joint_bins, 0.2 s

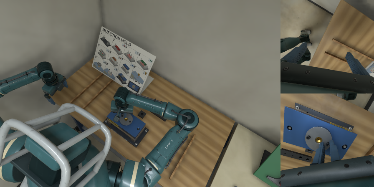R joints 101 32 -97 115 98 -85 -109, 382 -86 135, 0 0 -100, -18 98 0, 15. L joints 94 64 -84 115 95 -98 -48, 406 280 164, 0 0 -100, 99 -16 0, 110. Torso joints 402. Base. Camera -19 -206 1042, 53 5 -85, 21 -97 7

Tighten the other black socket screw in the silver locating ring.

126 128 130 128 127 126 47 34 128 128 128 128 128 128 128 255 128 128 128 128
